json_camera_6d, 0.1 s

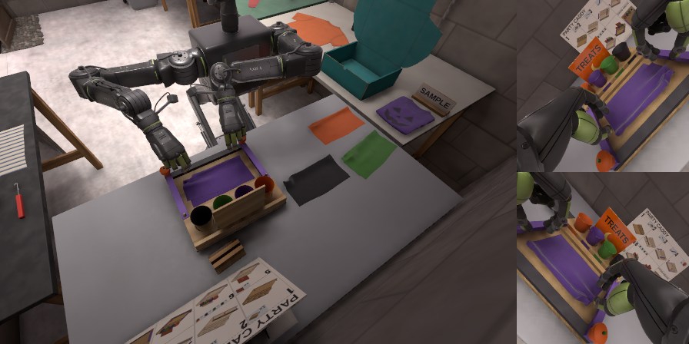R -250 -22 756, 5 65 76, 72 50 -48, 19, tips 15 30 125, 23 64 126, 7 63 126, -10 41 66, -22 39 59. L -95 -100 811, 6 65 76, -25 -72 64, 20, tips 15 -29 125, 23 -64 126, 6 -64 125, -10 -40 66, -22 -39 60. Base. Camera 725, 1 -56 -83
{"right": {"position": [-0.250, -0.022, 0.756], "rotation": [0.689, -0.572, 0.446, 0.723, 0.499, -0.477], "gripper": 0.019, "thumb": [0.015, 0.030, 0.125], "index": [0.023, 0.064, 0.126], "middle": [0.007, 0.063, 0.126], "ring": [-0.010, 0.041, 0.066], "little": [-0.022, 0.039, 0.059]}, "left": {"position": [-0.095, -0.100, 0.811], "rotation": [-0.967, 0.226, -0.122, -0.250, -0.724, 0.642], "gripper": 0.020, "thumb": [0.015, -0.029, 0.125], "index": [0.023, -0.064, 0.126], "middle": [0.006, -0.064, 0.125], "ring": [-0.010, -0.040, 0.066], "little": [-0.022, -0.039, 0.060]}, "base": [0.000, 0.000, 0.000]}

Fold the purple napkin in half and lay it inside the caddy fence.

{"right": {"position": [-0.246, -0.011, 0.759], "rotation": [0.694, -0.576, 0.432, 0.719, 0.536, -0.442], "gripper": 0.018, "thumb": [0.015, 0.030, 0.125], "index": [0.024, 0.064, 0.126], "middle": [0.007, 0.063, 0.126], "ring": [-0.010, 0.041, 0.066], "little": [-0.022, 0.039, 0.059]}, "left": {"position": [-0.095, -0.099, 0.811], "rotation": [-0.967, 0.225, -0.122, -0.250, -0.725, 0.642], "gripper": 0.021, "thumb": [0.015, -0.028, 0.124], "index": [0.023, -0.065, 0.125], "middle": [0.006, -0.064, 0.125], "ring": [-0.010, -0.040, 0.066], "little": [-0.021, -0.039, 0.060]}, "base": [0.000, 0.000, 0.000]}
